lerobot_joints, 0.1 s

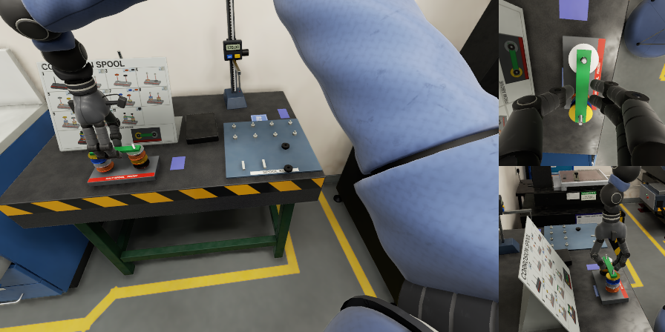R joints 120 3 -116 89 -66 30 11, 768 143 108, 0 1 -100, -97 26 0, 27, tips 0 -26 176, 15 24 178, -15 24 178. Torso joints 511. Base. Camera 133 -33 531, 67 -27 -69, -38 -93 0
{"j1.pos": 120.1, "j2.pos": 3.4, "j3.pos": -115.9, "j4.pos": 89.3, "j5.pos": -65.9, "j6.pos": 30.1, "j7.pos": 10.5, "grip.pos": 18, "thumb_x.pos": 0.0, "thumb_y.pos": -25.5, "thumb_z.pos": 176.2, "index_x.pos": 15.2, "index_y.pos": 24.1, "index_z.pos": 177.9, "middle_x.pos": -15.2, "middle_y.pos": 24.5, "middle_z.pos": 177.8, "t1.pos": 510.8, "forward.pos": 0.0, "left.pos": 0.0, "turn_left.pos": 0.0}

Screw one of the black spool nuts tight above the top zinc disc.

{"j1.pos": 121.6, "j2.pos": 3.6, "j3.pos": -115.4, "j4.pos": 89.0, "j5.pos": -66.7, "j6.pos": 31.6, "j7.pos": 10.1, "grip.pos": 21, "thumb_x.pos": 0.0, "thumb_y.pos": -28.4, "thumb_z.pos": 176.2, "index_x.pos": 15.2, "index_y.pos": 27.0, "index_z.pos": 177.9, "middle_x.pos": -15.2, "middle_y.pos": 25.9, "middle_z.pos": 177.8, "t1.pos": 510.8, "forward.pos": 0.0, "left.pos": 0.0, "turn_left.pos": 0.0}
